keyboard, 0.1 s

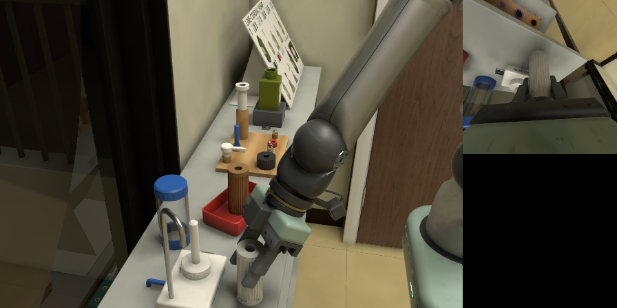R 15 494 512, -48 86 -17, 34 0 -94, 41. Camera 559, -1 49 87, 100 1 0

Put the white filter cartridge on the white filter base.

> r16 x10
